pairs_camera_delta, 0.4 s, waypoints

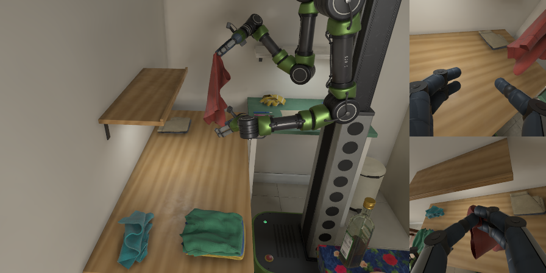R 72 -404 1451, -77 63 11, -5 -22 97, 0, tips 0 -6 145, 12 4 147, -12 5 146. L 83 -41 1352, -57 15 81, 62 -58 54, 50, tips 0 34 146, 12 -33 147, -12 -33 147. Base. Camera 891, -1 -86 -51

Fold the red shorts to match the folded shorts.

R: position x=+0 y=+0 z=+0 thumb thumb_x=+0 thumb_y=+23 thumb_z=-14 index index_x=+0 index_y=-19 index_z=-11 middle middle_x=+0 middle_y=-18 middle_z=-10 | L: position x=+13 y=-12 z=+35 rotation rx=+6.7 ry=+2.2 rz=+15.3 grip=-1 thumb thumb_x=+0 thumb_y=+0 thumb_z=+0 index index_x=+0 index_y=+0 index_z=+0 middle middle_x=+0 middle_y=+0 middle_z=+0 | base forward=+0 left=+0 turn_left=+0.0
